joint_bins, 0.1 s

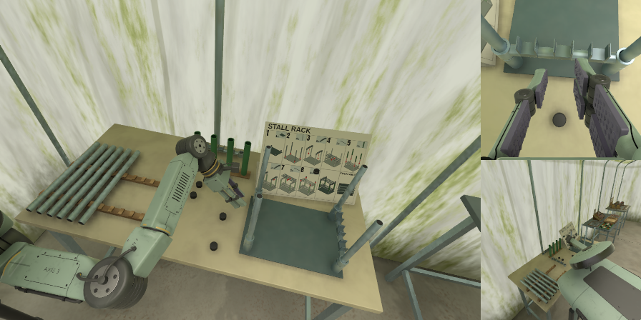R joints 82 99 -74 93 -119 99 76, 700 -441 139, 19 -59 -78, -94 -33 2, 31. Torso joints 568. Base. Camera 253 -612 781, 67 27 -70, 45 -89 9

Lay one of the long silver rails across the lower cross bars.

133 135 129 138 144 127 124 65 128 128 128 128
